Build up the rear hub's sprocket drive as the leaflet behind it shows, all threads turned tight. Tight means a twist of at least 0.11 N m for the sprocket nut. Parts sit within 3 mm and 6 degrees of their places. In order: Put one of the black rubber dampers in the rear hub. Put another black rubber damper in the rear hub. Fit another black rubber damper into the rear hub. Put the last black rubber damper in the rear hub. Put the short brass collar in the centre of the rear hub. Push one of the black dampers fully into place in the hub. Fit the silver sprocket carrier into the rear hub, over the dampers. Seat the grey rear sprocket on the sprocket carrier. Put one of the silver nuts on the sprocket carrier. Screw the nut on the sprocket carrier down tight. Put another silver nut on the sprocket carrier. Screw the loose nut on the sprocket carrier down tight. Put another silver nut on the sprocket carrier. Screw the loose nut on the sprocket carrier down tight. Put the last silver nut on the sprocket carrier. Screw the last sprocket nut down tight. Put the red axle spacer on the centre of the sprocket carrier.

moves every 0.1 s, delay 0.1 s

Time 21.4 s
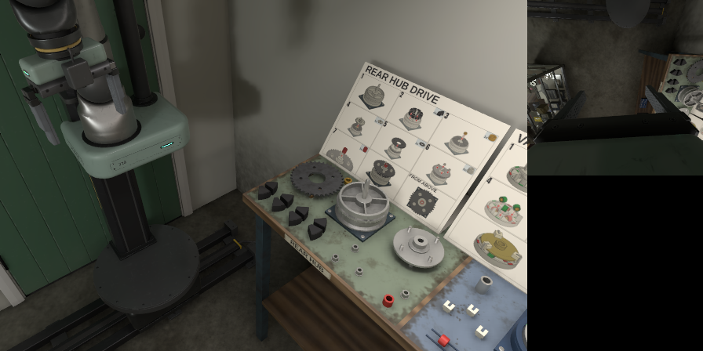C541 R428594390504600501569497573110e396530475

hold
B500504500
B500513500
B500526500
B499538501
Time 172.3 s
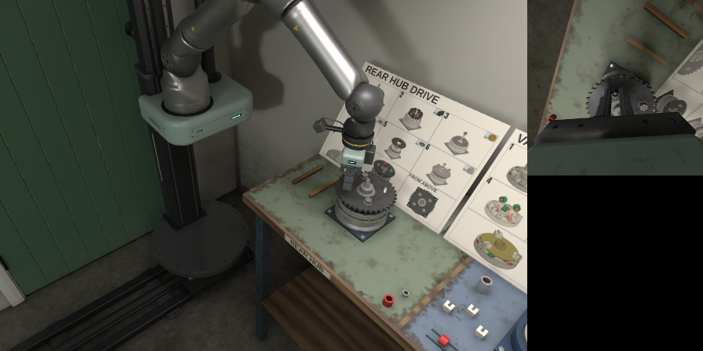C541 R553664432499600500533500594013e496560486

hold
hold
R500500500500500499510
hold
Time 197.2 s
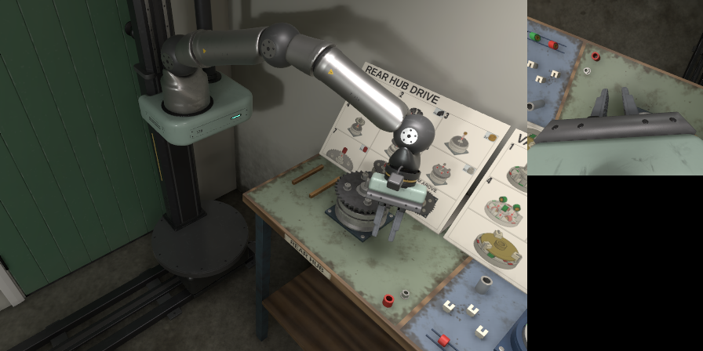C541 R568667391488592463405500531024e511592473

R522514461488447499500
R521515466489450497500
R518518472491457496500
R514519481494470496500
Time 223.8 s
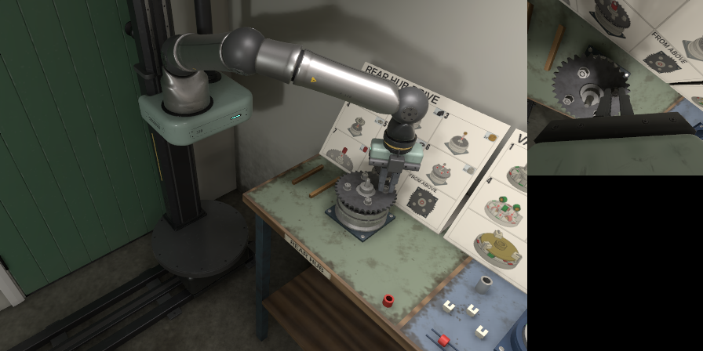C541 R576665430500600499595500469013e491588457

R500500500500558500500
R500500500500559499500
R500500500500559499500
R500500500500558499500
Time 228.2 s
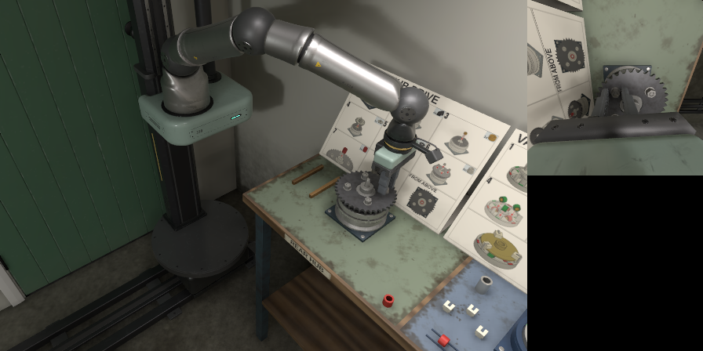C541 R576665430500600500437500423023e496581465

R500500500500442500500
R500500499500441500500
R500500500500441501500e495509491
R500500500499442501500
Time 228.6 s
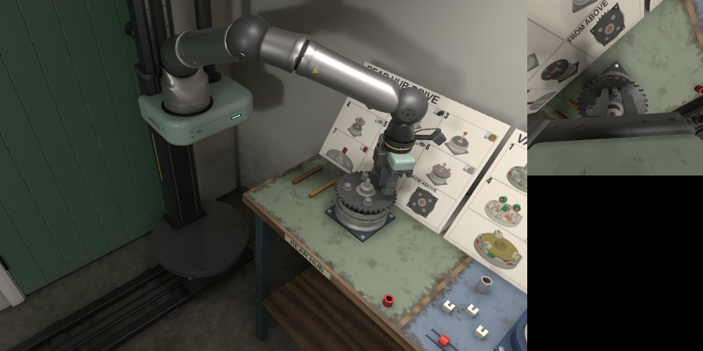C541 R576665430500600500521500402023e493584461

R500500500500442500500
R500500500500442500500
R500500500500442500500e495510492
R500500501500441501500
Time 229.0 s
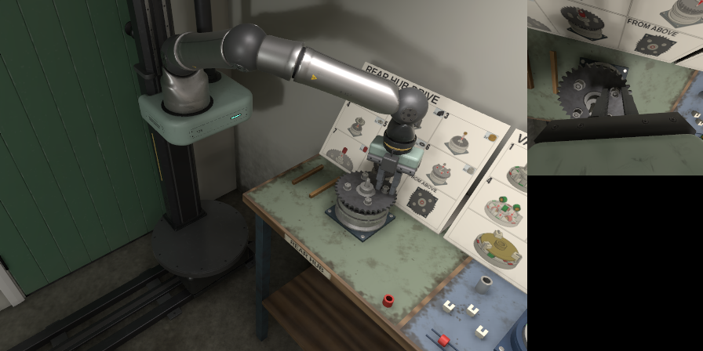C541 R576665430500600500589500455023e491587458

R500500499499441500500
R501500500499442500500
R500500500500442501500e497509495
R500501500500441501500
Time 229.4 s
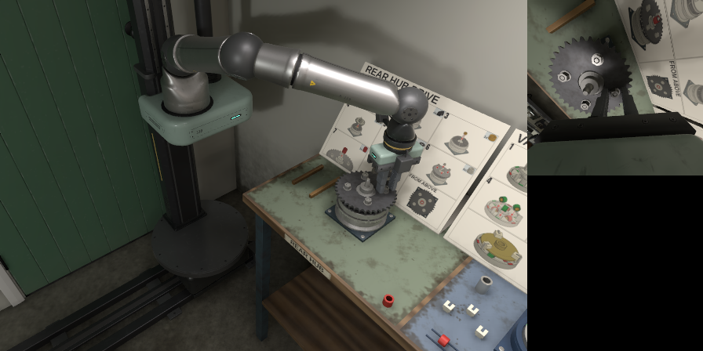C541 R576665430500600499591500542023e490591455

R500501500500448500500
R500500501500460500500
R500500500500475500484
R500500500500490500500
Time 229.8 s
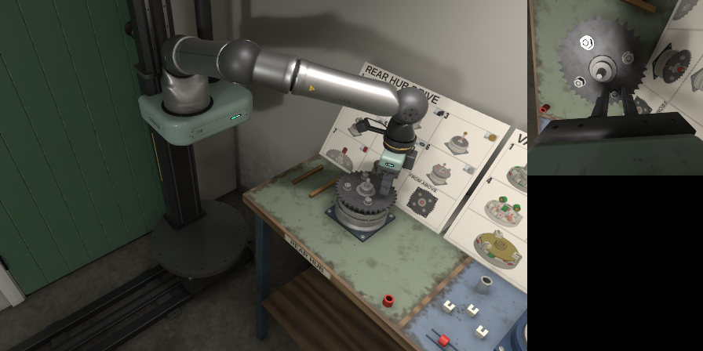C541 R576665430500600499542500591023e489594453

R500500501500498500500e499503498
hold
R500500500500507500500
R500500500500519500500
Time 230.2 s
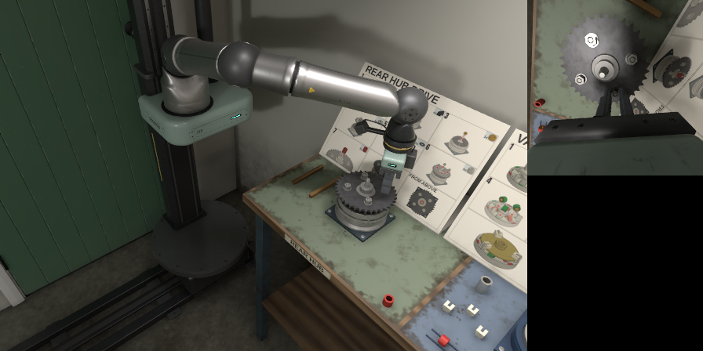C541 R576665430500600499539500592013e489595452

R500500500500533500500
R500500500500546499500
R500500500500554499500e501494503
R500500500500557500500
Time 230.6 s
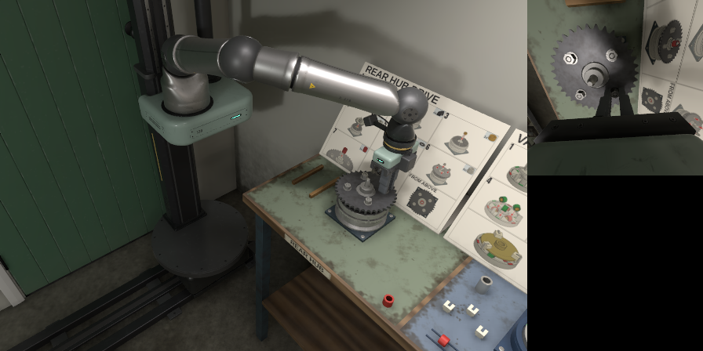C541 R576665430500600499582500557013e489592454

R500500500501558500500
R500500500500558499500
R500500500500557499500e502493504
R500500500500557500500
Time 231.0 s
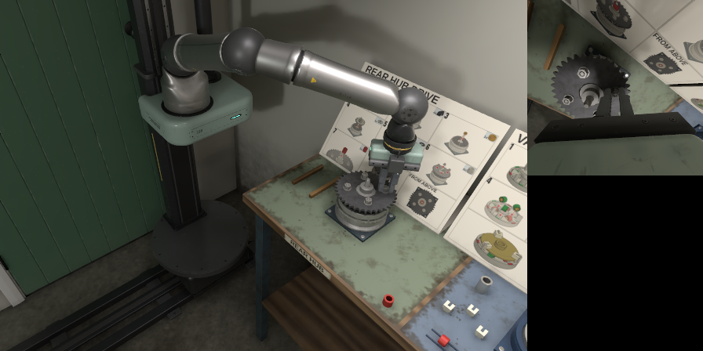C541 R576665430500600500596500472013e491589456

R500500500500557500500
R500500500500557499500
R500500500500557499500
R500500499500558500500e503494507
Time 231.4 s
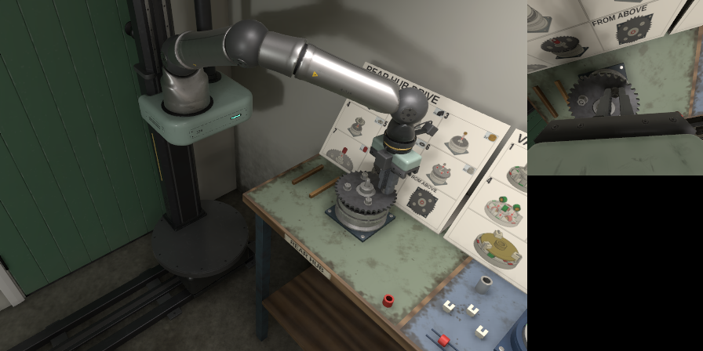C541 R576665430500600500540500408013e493586459

R500500500500558500500
R500500500500557499500
R500500500500557499500
R500500500500557500500e505495508
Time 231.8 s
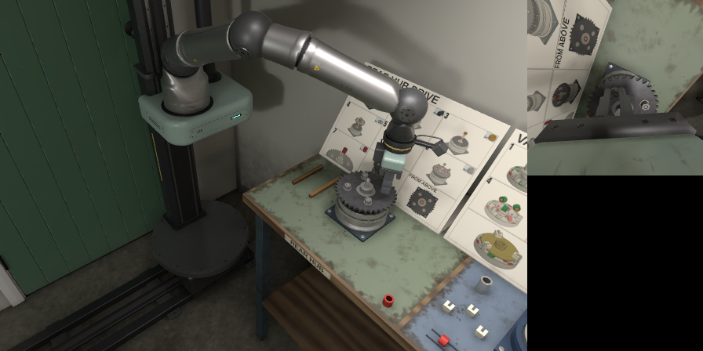C541 R576665430500600500455500411013e495583463

R500500500500557500500
R500500500500557500500
R500500500500557500500
R500500500500558499500
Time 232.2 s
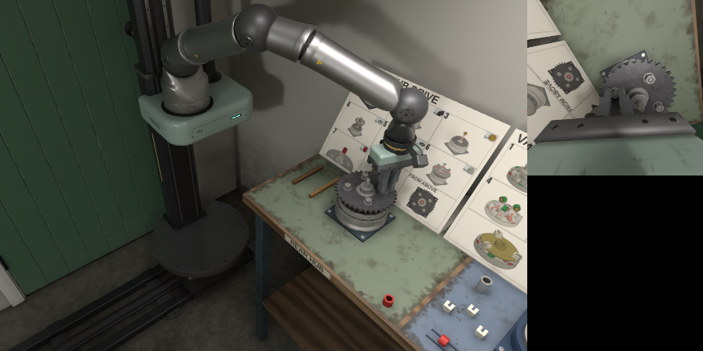C541 R576665430500600500402500478013e497580467

R500500499500558499500e505496508
R500500499500557499500
R500500500500557499500
R500500500500557499500
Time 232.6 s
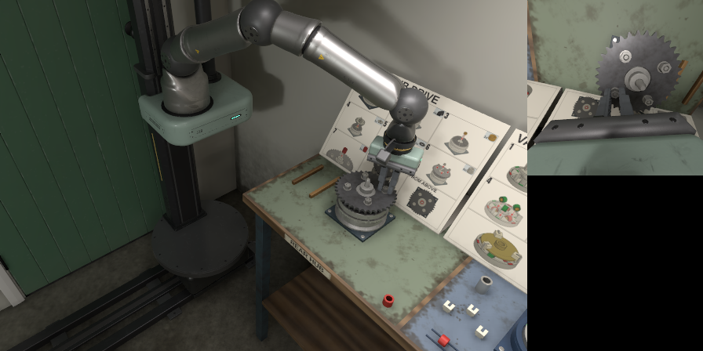C541 R576665430500600500421500562013e500578471

R500500500500557500500
R500500500500557500500e506498508
R500500500500551500500
R500499500500539499500
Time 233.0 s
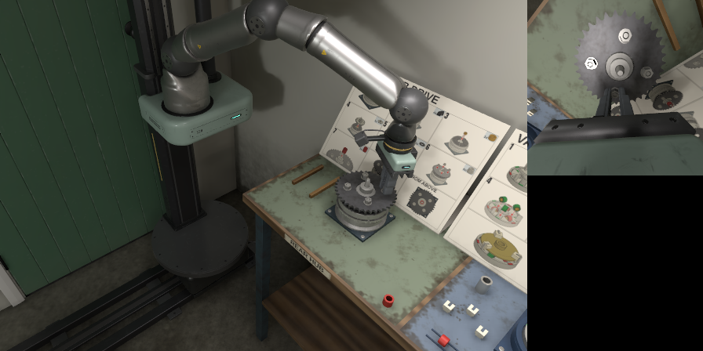C541 R576665430500600500496500600013e503577476

R500500500500524500500
R500499500500510500500
hold
hold
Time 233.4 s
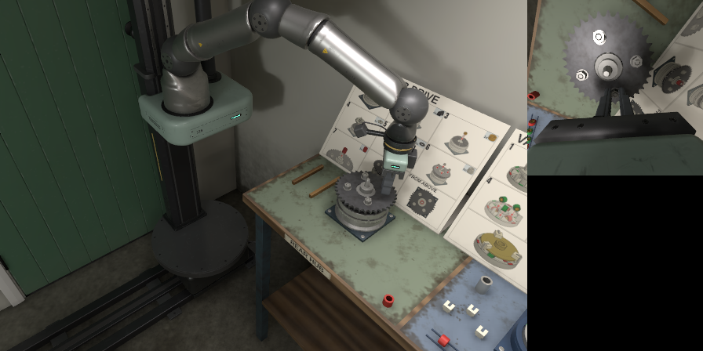C541 R576665430500600500526500596013e505577478

R500499500500500500500
hold
R500499500500500500510
hold
R499500500
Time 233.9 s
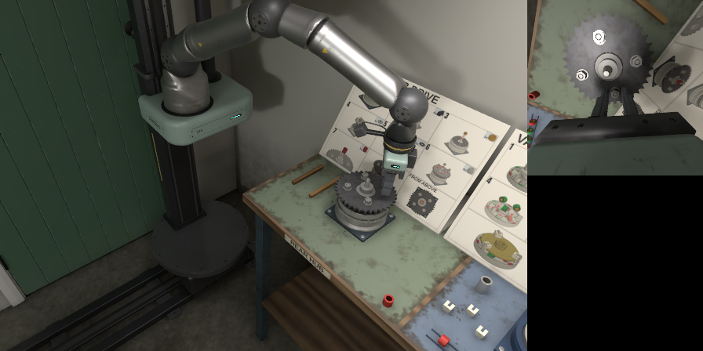C541 R576665430500600500526500596023e505576478

hold
R500501500500495500500
R500500500500486500500
R500500500500474500500
R500500500500463500500
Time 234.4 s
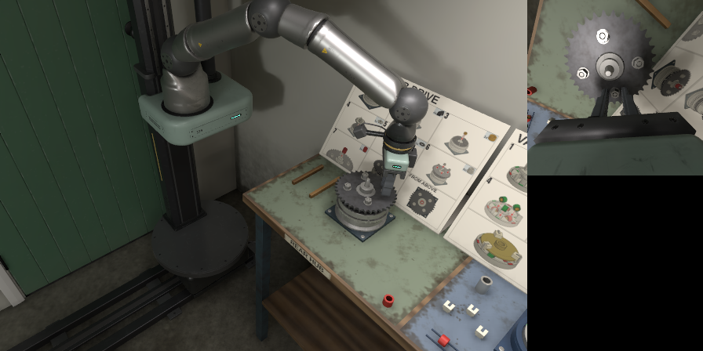C541 R576665430500600500516500599023e504576477

R500501500500457501500
R500501500500455501500
R500500500500460500500e493502490
R500499500500469500500
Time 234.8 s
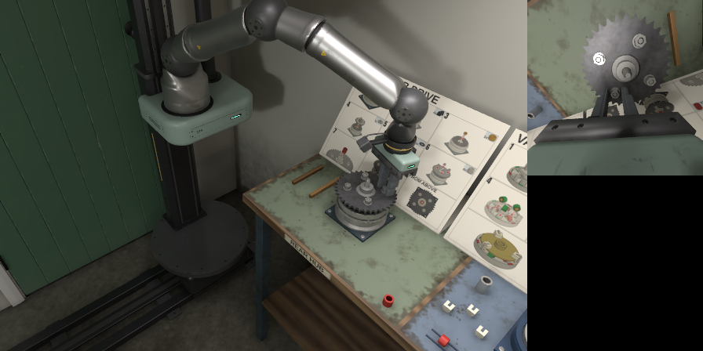C541 R576665430500600500464500593023e502577474

R500500500500481500500
R501500500500492500500
hold
R500500500
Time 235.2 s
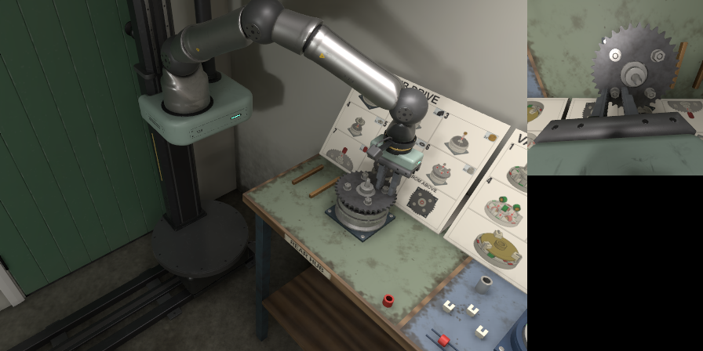C541 R576665430500600500430500571023e501578472

R500500500500500500484
hold
R500500500
hold
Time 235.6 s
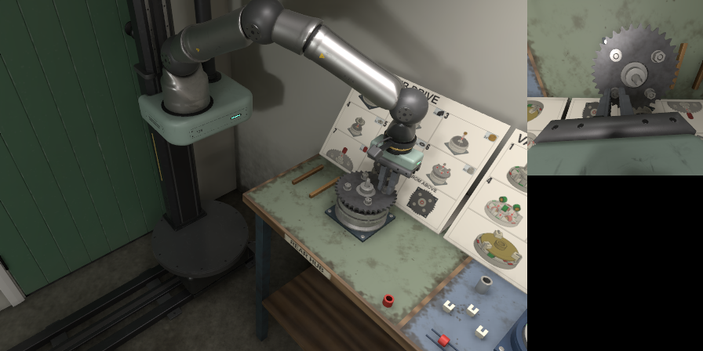C541 R576665430500600500429500571013e501578472

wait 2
R500500500500509500500
R500500500500519500500
R500500500500528500500
R500500500500535499500
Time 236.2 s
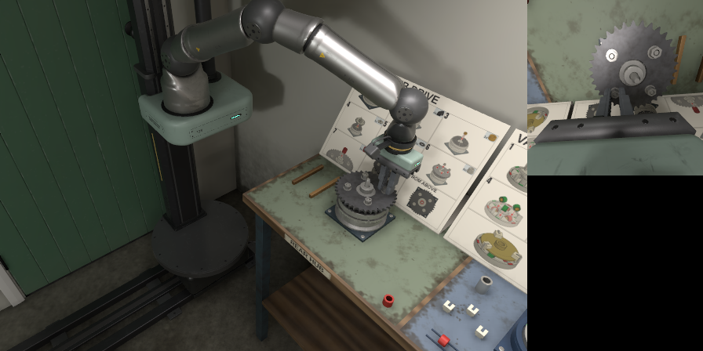C541 R576665430500600500440500580013e501578473

R500500500500531499500
R500500500500523500500
R500500500500513500500
R500500500500505500500
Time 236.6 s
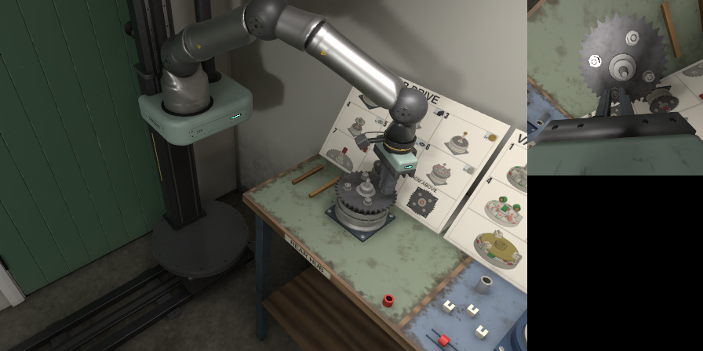C541 R576665430500600500479500598014e503577475

hold
hold
R500500500500501500510
hold
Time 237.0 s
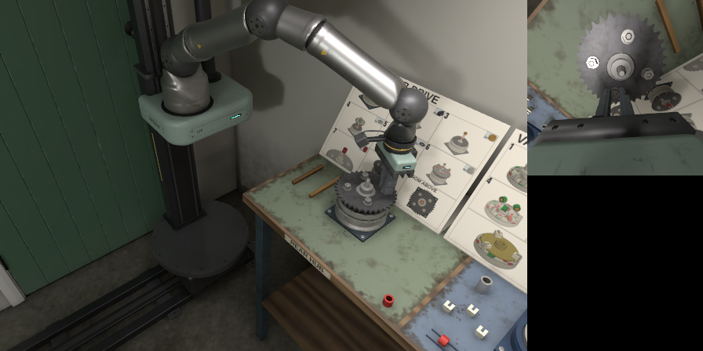C541 R576665430500600500483500598014e503577475

hold
hold
R500496500
R500490500
R499485494500502498500
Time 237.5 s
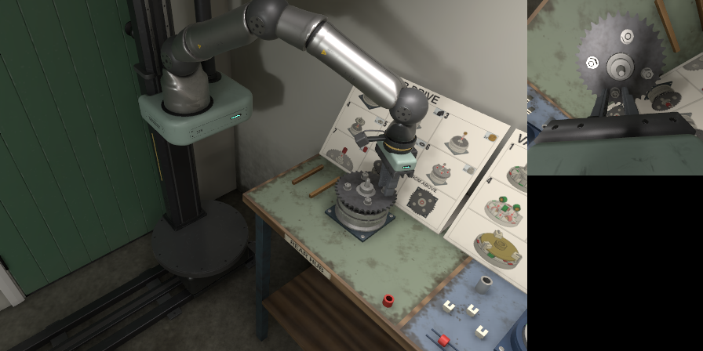C541 R576665430500600500483500599024e503577476

R498482483500506496500
R496488470501510493500
R496502458501515490500
R495513449500518487508e485515474
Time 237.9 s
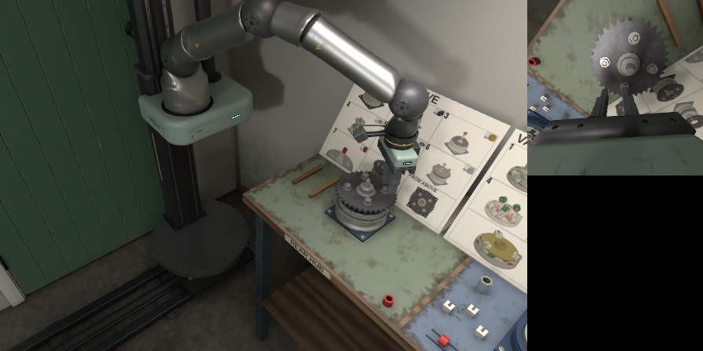C541 R575658423506600500492500600024e500575473

R494516446499518486500e484517473
R494515445498519487500e486519476
R494515445497519487500e489520479
R494515444495519487500e490521481
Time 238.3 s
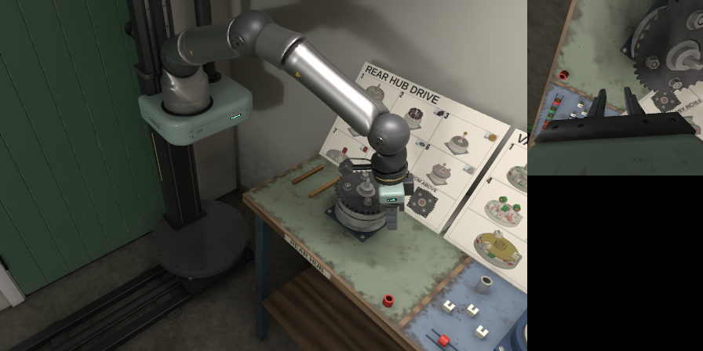C541 R573664399525597495520500598032e494583462

R493514443494519487500
R494517448495517488500
R495521456495515491500
R497521470496510494500
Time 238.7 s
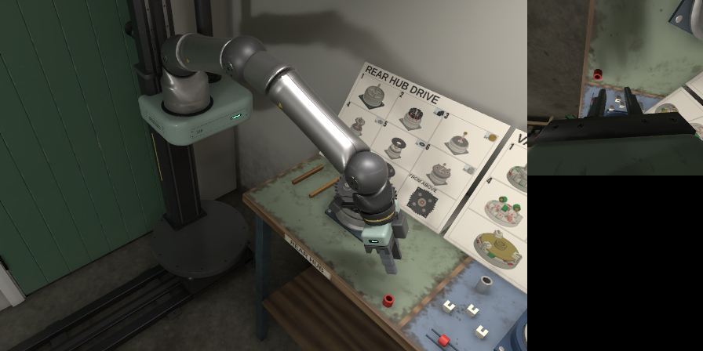C541 R570671375539590480547500588032e491595454

R499518486497504497500
R500512496
R501506500
R500502500500500500500
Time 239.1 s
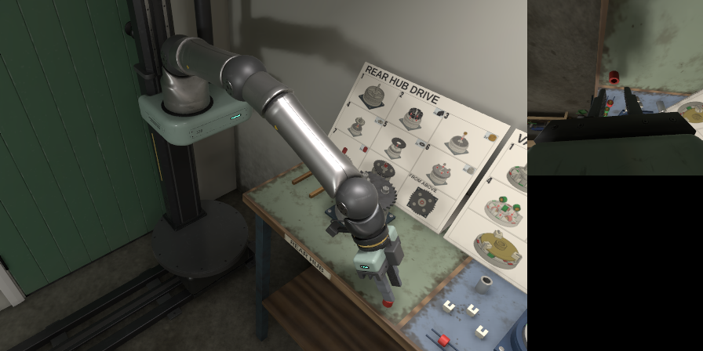C541 R569679367541587472555500584032e491602451

R500500500
hold
hold
R501506499
R501512498500501500500
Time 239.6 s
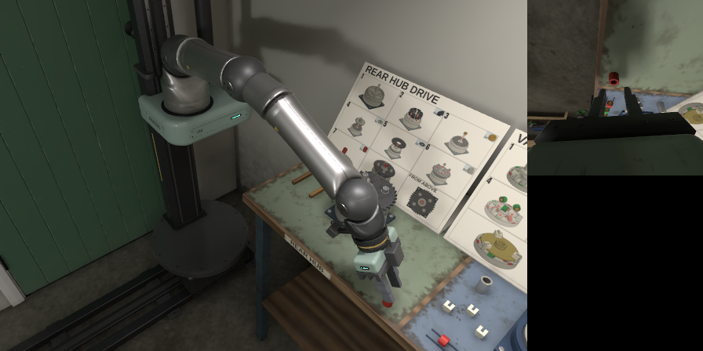C541 R569679367541587472555500584032e491603451

R501515499
R500514500
R500509500
hold
